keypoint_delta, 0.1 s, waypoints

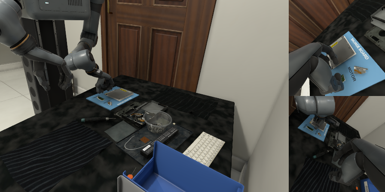R -282 239 532, 1 100 0, 75 -1 66, 27, tips 17 25 124, 26 69 125, 6 69 125, -15 69 121. L -184 399 844, -1 100 2, -53 1 -85, 11, tips 17 -27 108, 26 -66 109, 6 -44 74, -13 -40 67. Base. Camera 960, 3 44 90, 100 -7 0

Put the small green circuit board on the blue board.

R500500500497500497504499503t500500500i500500500m500500500r500499500 L502501497499500496503499504t500500499i501500500m500500500r500500500 B500501500
